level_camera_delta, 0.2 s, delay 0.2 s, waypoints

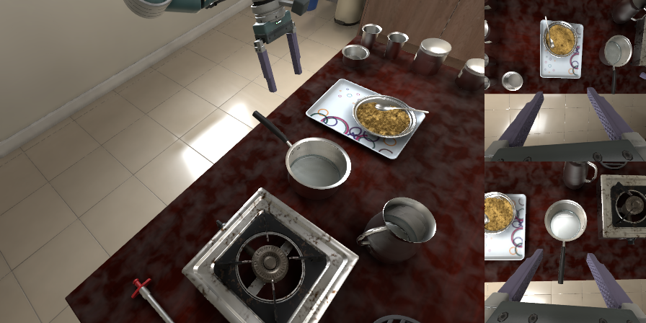R 77 429 558, 25 93 -27, -73 0 -68, 80. L 283 305 840, 5 97 -23, -55 -17 -82, 80. Camera 730, -5 81 59, 100 6 0

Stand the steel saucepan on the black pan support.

R500524500501499500500 L500524500
